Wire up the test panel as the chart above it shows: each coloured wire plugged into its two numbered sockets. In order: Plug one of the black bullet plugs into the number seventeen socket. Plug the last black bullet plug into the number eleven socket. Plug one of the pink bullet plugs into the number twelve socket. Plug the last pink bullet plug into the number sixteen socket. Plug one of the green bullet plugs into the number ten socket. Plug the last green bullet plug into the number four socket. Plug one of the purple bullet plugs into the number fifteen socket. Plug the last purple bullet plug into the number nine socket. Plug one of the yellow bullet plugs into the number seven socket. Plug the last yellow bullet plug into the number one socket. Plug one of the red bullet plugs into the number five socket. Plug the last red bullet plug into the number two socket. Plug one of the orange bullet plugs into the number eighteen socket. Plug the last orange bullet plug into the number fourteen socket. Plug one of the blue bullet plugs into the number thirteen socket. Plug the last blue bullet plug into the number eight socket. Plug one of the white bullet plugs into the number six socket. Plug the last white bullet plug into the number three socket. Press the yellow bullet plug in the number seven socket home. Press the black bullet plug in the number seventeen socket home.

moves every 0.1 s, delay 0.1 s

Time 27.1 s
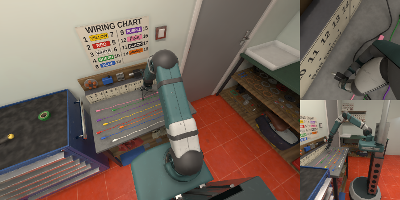C552 R484687423434574516574559533000t515536624i516557625m506545563e512565344

R498513512
hold
Rt502515495i503484494
Rt501510497i502489496m500500499
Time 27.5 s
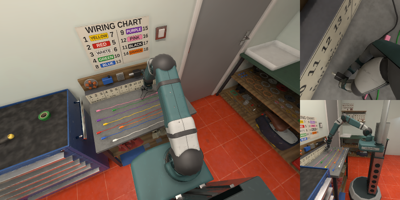C552 R483691427434573517574560530000t516536624i516557626m506545563e511572349

R499500501t501508498i501491497
R497500506
R495499510500499500500
R495499511
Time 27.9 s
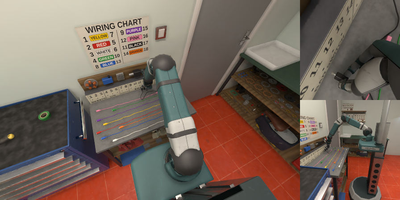C552 R483691429434573517574560531001t515535625i516557626m506545562e511572349

R496500508
R498500506
R498500505
R499500504
